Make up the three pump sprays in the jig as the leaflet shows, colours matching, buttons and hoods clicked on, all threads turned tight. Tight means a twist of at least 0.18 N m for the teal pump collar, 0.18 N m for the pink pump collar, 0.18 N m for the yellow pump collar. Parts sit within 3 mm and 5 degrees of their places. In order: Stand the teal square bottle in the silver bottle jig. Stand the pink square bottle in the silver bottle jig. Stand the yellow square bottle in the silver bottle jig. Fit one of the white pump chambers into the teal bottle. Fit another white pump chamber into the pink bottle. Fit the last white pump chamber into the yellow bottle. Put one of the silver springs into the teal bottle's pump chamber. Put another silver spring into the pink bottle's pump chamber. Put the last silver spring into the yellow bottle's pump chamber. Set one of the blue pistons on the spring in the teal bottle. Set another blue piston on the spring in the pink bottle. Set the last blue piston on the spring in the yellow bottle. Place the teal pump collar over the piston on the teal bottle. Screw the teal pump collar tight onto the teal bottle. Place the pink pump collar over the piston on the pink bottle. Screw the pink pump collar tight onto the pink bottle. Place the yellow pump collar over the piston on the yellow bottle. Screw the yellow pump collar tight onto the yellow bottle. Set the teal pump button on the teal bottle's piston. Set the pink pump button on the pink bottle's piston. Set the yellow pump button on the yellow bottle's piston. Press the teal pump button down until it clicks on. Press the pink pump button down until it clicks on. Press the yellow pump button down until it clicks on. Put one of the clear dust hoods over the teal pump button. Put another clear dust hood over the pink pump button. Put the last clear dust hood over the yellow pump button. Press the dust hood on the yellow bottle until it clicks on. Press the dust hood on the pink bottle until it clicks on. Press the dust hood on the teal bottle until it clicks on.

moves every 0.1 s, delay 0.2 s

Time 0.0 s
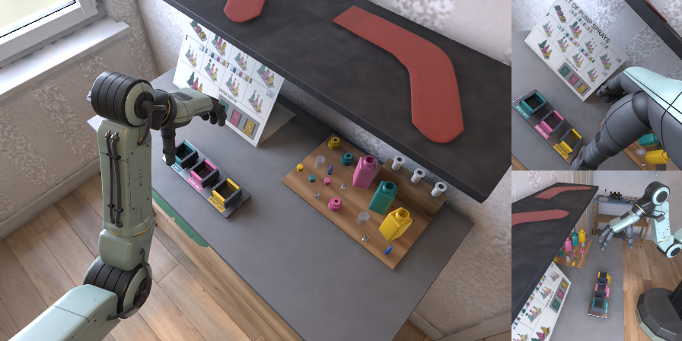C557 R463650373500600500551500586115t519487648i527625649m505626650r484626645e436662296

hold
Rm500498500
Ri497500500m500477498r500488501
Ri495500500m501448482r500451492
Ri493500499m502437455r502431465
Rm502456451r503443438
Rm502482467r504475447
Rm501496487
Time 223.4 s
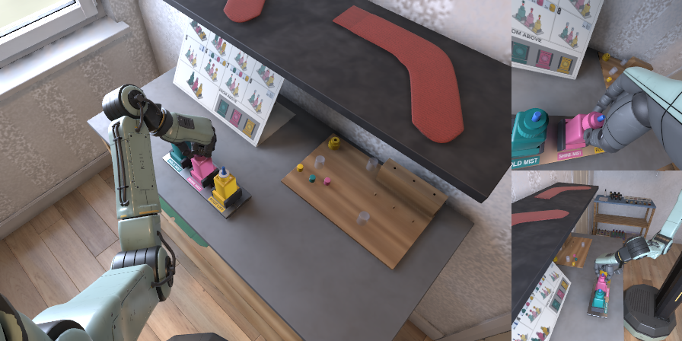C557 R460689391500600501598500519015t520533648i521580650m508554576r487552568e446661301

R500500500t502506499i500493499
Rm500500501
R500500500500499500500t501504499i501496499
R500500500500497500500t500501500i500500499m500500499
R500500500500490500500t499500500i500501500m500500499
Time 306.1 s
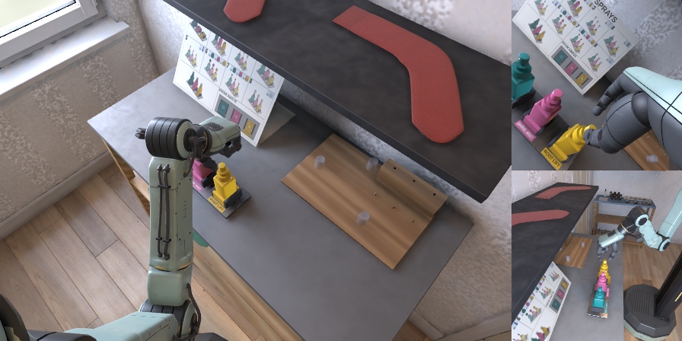C557 R473674379506600505553493585015t519532648i520580650m508551585r487549577e455672281

R466499527508514491500m499501502
R465500528509514491500
R465500529509514492500m500501502
R465501529509514492500m500501501
R467501527508513493500
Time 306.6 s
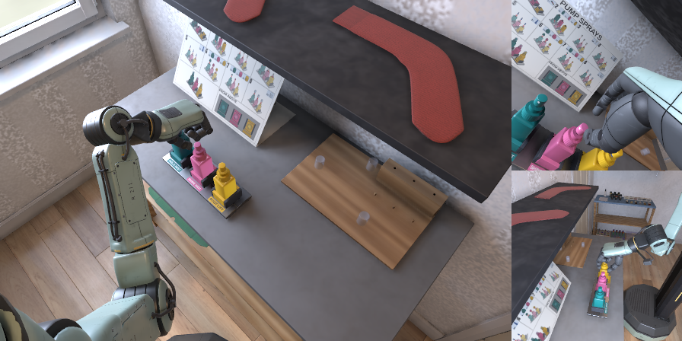C557 R456673394524596516570471565015t519532648i520580650m508551589r487548579e442667290

R470501524507511494500
R473501523506509495500
R474501522505507496500
R480500516503504498500
R491500507
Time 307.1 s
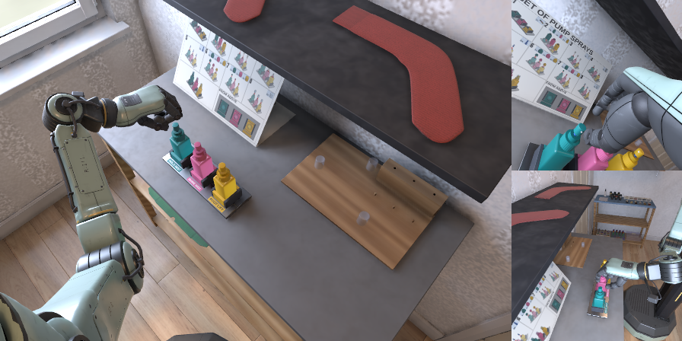C557 R441673407539590521577456545015t519532648i520580650m508552589r487548579e431658302

hold
hold
R501499499500500500500
R500500500
hold
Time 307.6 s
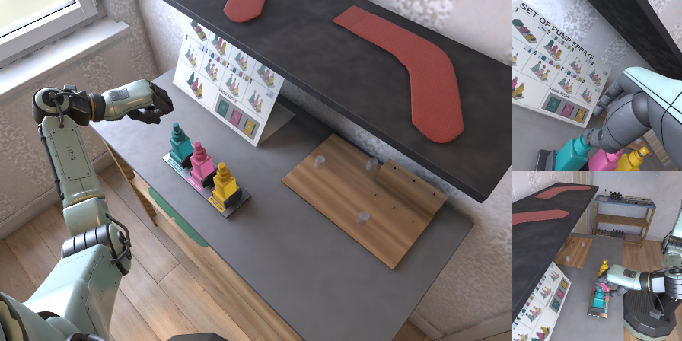C557 R436673411541588522578453541015t519532648i520580650m508552589r487548579e427654306

Rt505502501i500504500m500500501
Rt534518497i499527500m499501517r500499508
Rt556540482i504560490m497536554r498510539
Rt553559462i509574474m496598551r494559563
Rt522566450i512555471m499619513r492611535
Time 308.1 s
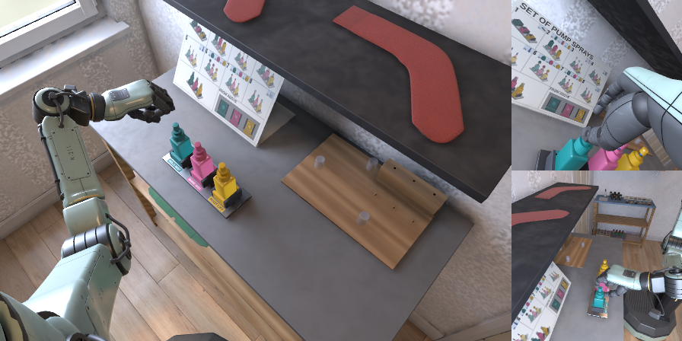C557 R436673411542588522578453541015t532536649i520590651m508551595r487548582e427654306

Rt492554456i510527480m501584480r494606496
Rt489529476
Rt493510491i503506493m501512489
Rt493503500i501504495m500507494r499508491
R504505502t494502501m500505495
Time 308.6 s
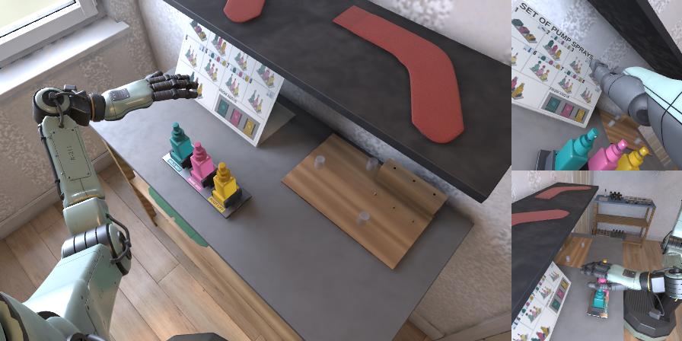C557 R436673411542588522578453541032t575621590i534668621m505676629r478665625e427654306

R512515506t494503499
R519525510t497501501
R524531513t500500501
R525534514
R525535513t501500500
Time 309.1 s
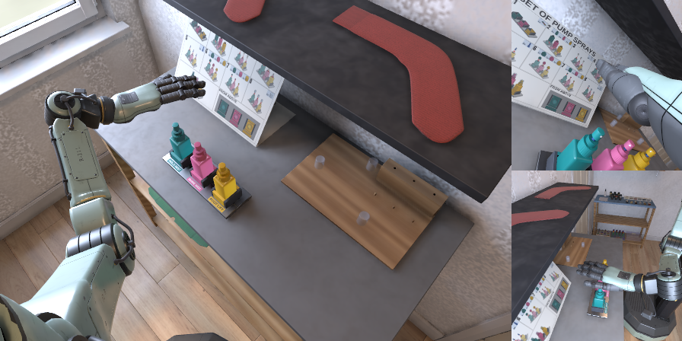C557 R442681414542588522578453541034t568624589i535672616m506683622r477673616e431654307

R523532512t499501499
R518529510
R512524506t497501500
R505517502t498500500
R500513500t501499500
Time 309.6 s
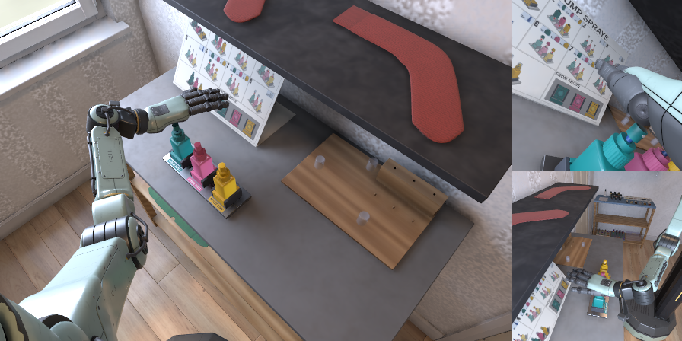C557 R453697421542588521578453541034t569624589i535672616m506683622r477673616e435653311

R499512499t501500500
R500512500t501500500
R501516499
R501517499
hold
